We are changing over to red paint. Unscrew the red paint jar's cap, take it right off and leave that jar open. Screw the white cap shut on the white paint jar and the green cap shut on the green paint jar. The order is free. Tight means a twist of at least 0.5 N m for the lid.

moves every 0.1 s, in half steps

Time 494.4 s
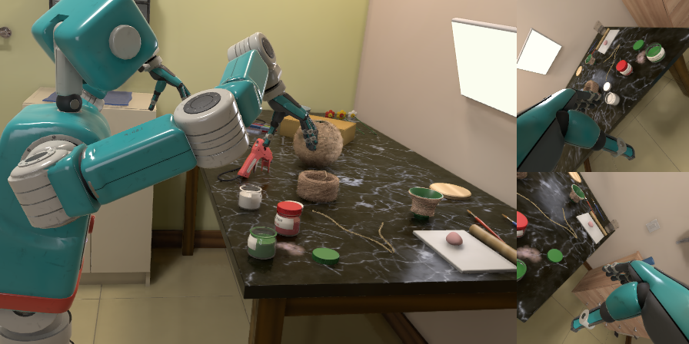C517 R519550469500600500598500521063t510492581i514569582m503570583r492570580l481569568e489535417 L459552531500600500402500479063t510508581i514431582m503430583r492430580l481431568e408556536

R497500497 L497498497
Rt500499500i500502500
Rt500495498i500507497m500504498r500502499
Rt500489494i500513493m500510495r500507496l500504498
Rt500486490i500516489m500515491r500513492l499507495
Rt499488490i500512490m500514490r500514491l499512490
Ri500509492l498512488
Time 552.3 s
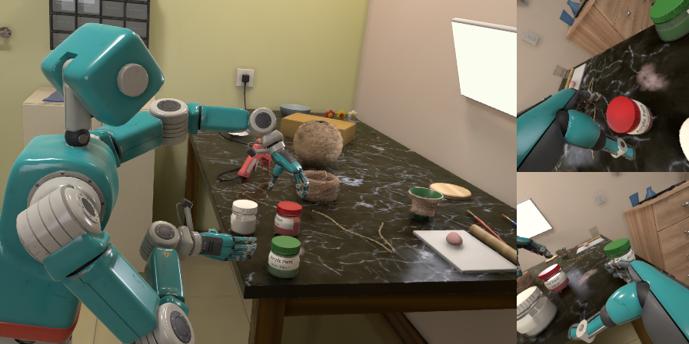C517 R499604488539520590592500461063t510487578i514576578m503576579r492576577l482575563e475614415 L526592527500600500409500542063t510508581i513430582m502430583r491430580l481432568e458558527

L513526487
L507526490
L500524494
L497518497
L497512497
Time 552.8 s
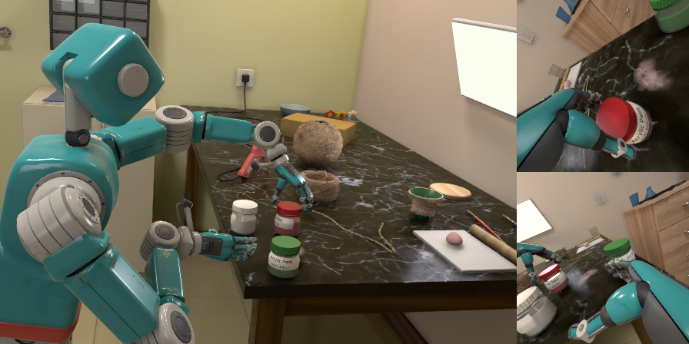C517 R499604488539520590592500461063t510487578i514576578m503576579r492576577l482575563e475614415 L528599526500600500409500542063t510508581i513430582m502430583r491430580l481432568e461562526

hold
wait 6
Lt499495501i500505501m500505500r500506500l501504502
hold
Lt500493501i500506501r500506500
Lt500495500i500504500m500505500r500506500l500503501
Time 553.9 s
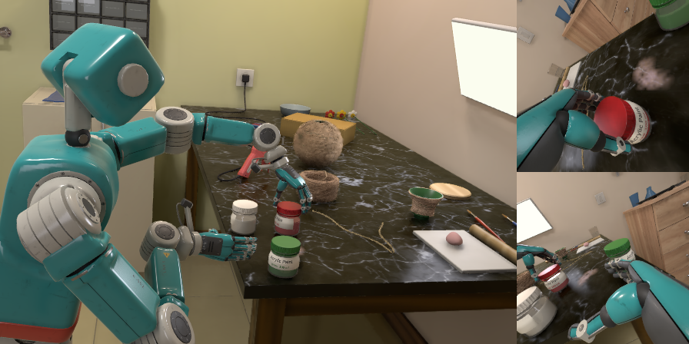C517 R499604488539520590592500461063t510487578i514576578m503576579r492576577l482575563e475614415 L529600526500600500409500542058t510503582i513435583m502434583r492436580l482435570e461562526

Lt500496500i500504500m500505500r500506500
Lt500496500i500503500m500505500r500506500
Lt500501500i500499500m500505500r500506500l500510502
Lm500505500r500506500
Lt500491501i500504501m500501500r500501500l500503501
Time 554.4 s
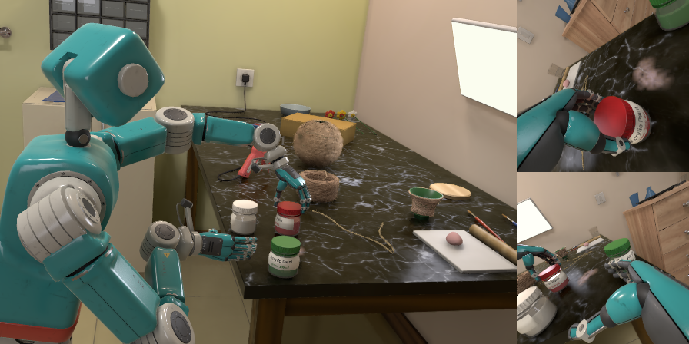C517 R499604488539520590592500461063t510487578i514576578m503576579r492576577l482575563e475614415 L529600526500600500409500542053t510502582i513437583m502440583r492445580l482445572e461562526

Lt501473498i500513501m501504500
Lt503459491i500521499m501507499r500498500
Lt503459488i500522497m501512498r501505500
L496494496t502462489i499523497m500513498r501508499
L496488496m500514498r501509499
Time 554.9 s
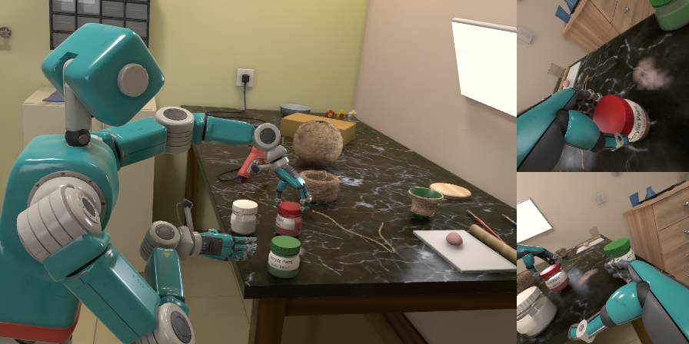C517 R499604488539520590592500461063t510487578i514576578m503576579r492576577l482575563e475614415 L529600526500600500409500542048t511496583i515438583m503439583r492444580l482443572e461562526

R497498497499500501500 L494482489500510500500r501507499
L490478476500528500500r501504500
L485482459500550500500
L482490442500572500500
L477496433500586500500r501506500
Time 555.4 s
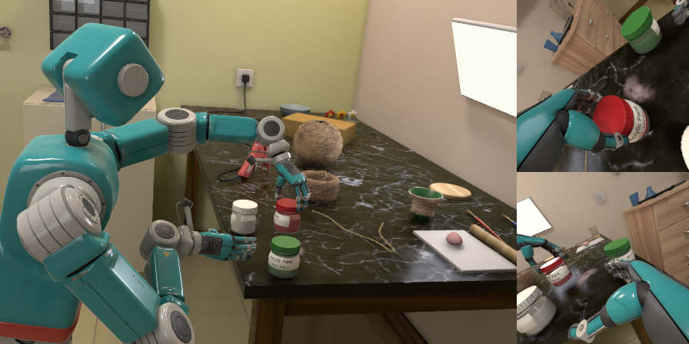C517 R499604488538521590592500461063t510487578i514576578m503576579r492576577l482575563e475614415 L527596519500600500429500571048t511497583i514439583m502439583r492444580l482443572e464562523

L470498432500592500500
L460498441500592500500e530502468
L451500453500592500500e523500472
L447502463500592500500e517500478
L444504468500590500500
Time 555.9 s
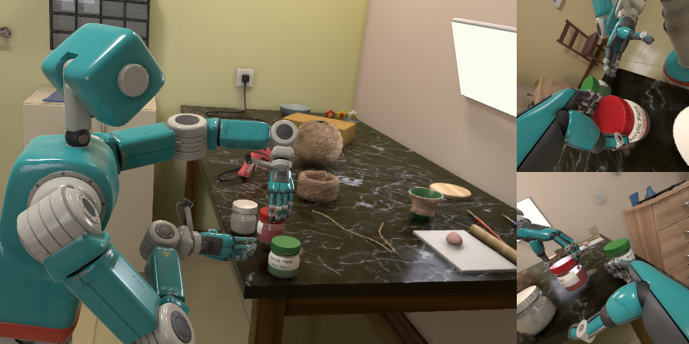C517 R499604488538521590592500461063t510487578i514576578m503576579r492576577l482575563e475614415 L517597505500600500507500600048t511497583i514439583m502439583r492444580l482443572e469563517

R504502501 L449506471500576500500
R515510507 L461512477500556500500
R525514520 L475514486500534500500
R529514533 L487512493
R529508541 L494508497
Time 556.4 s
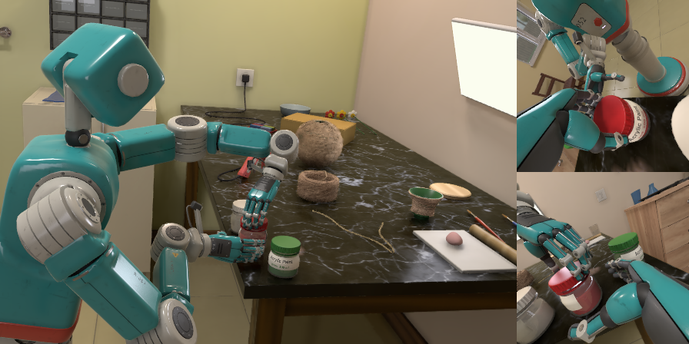C517 R504607492539521590592500461063t510487578i514576578m503576579r492576577l482575563e476613418 L509600501500600500550500586048t511497583i514439583m502439583r492444580l482443572e469564517

R523504544 L496502499
R516500540e508480537
R512498530e511480528
R507498516e508486517
R501498504e504492507
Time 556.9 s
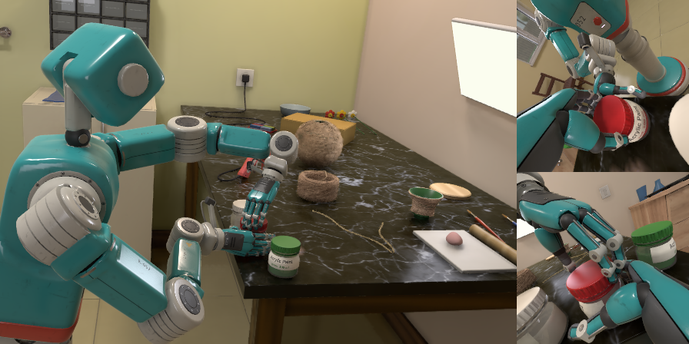C517 R509607502539521590592500461063t510487578i514576578m503576579r492576577l482575563e477609426 L509600501500600500550500587048t511497583i514439583m502439583r492444580l482443572e469564517

Re503496503
hold
Lt500463489i499524498m502513499r501505499
hold
hold
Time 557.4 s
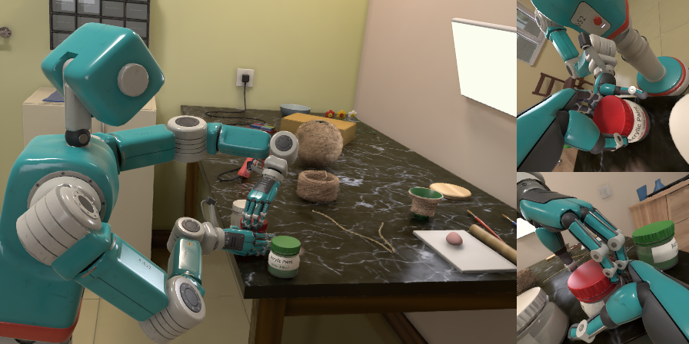C517 R509607502539521590592500461063t510487578i514576578m503576579r492576577l482575563e478609427 L509600501500600500550500587048t509497582i514439583m503439583r492444580l482443572e469564517

hold
hold
hold
Rt500504502i499497502m500495502r500494503l500492506 Lt505457485i498526496m500515498r501508499
Rm500495502 Lt506456483i498527495m500516497
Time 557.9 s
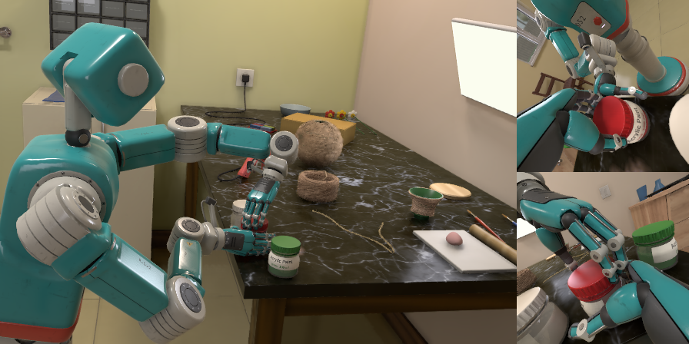C517 R509607502539521590592500461063t510488579i514574579m503574580r492574579l482571566e478609427 L509600501500600500550500587048t509497582i514439583m503439583r492444580l482443572e469564517

Rt500504503i500496503m500495503r500494502 Lt506455483
Rt500504502i500495503m500496502r500494501l500497502 Lr501506499
Rt500505502i500494502m500496501 Lr501504500
Rt500506501i500494501m500495500r500495500
Rt500505501i500496501m500495500r499495500l500497502 Lr501505500
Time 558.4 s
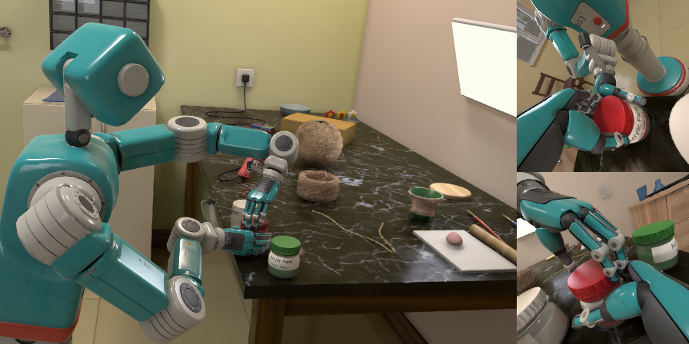C517 R509607502539521590592500461063t510495582i514567582m503567583r492566580l482566569e478609427 L509600501500600500550500587047t511497583i513439583m503440583r492444580l482443572e469564517

Rt500505500i500494500m500495500l500496502
Rt500505500i500494500m500495500r499500500
Rm500495500r500501500l500497501
Rt500499500i501500500m500495500l500501500
Rt500513500i500493500m500497500r501498500l500501500
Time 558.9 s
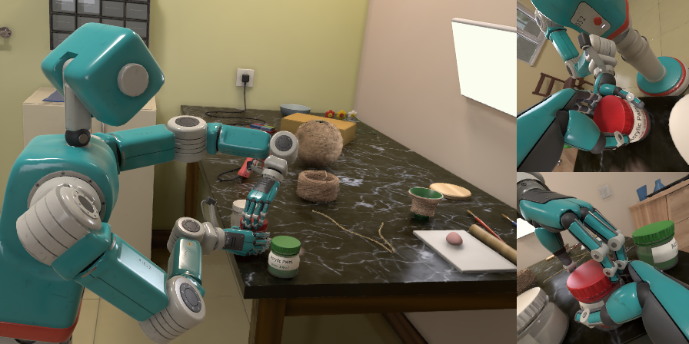C517 R509607502539521590592500461053t510499582i514561583m503562583r492565580l482563571e478609427 L509600501500600500550500587047t512497583i513439583m503440583r492445580l482443572e469564517

Rt502533495i499483499m500492499r500496500l500495502
Rt504547484i499474496m500487498r500493501l500499501
Rt504546483i499473496m500485498r500492500l500497501 L497498497500494500500t501456483i500528496
Rt503546480i499471494m500482497l500497501 L496498499500476500500
R499498496500504500500e507492502 L496500499501454499500
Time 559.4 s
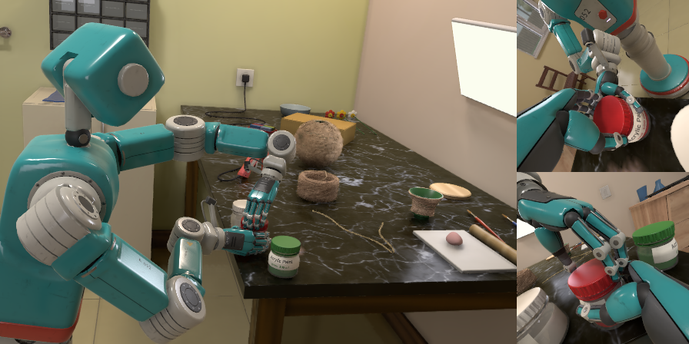C517 R509607502539521590592500460046t512504582i514559582m503561583r491562580l481562571e478609427 L509600501500600500539500592047t509496582i515439583m503439583r492444580l482443572e468564519

R497498497500506500500l501496501e508490506 L496500499501428499500r501508499
R497498497500508500500r501493500e507492507 L496498499500408500500
R497500497501508501500e504492507 L497498500500400500500e443490545
R497500497503508500500t500545481r501493500e503492509 L499498499500398500500r501510499
R497498497501506501500 L499498499500398500500
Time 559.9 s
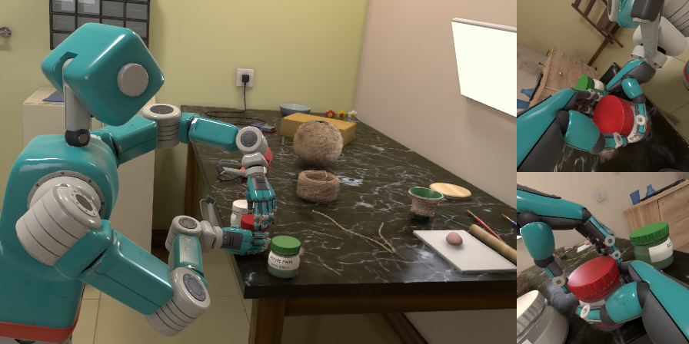C517 R509607502544521587589499455046t512504582i514559583m503560583r492561580l482562571e479606428 L509600501499600500464499593047t510496582i516439583m503439583r492444580l482443572e454562530

R499498496500506500500e503492509 L499500499500398500500
R499500496500508500500e500494508 L499498499500400497500t504456483r501507499
R496500496501508501500e497498508 L497498497500404497500
R496500496501508501500 L497500497500406500500r501506499e499484496
R497498497500508500500 L497498497499404501500r501504499e511498494
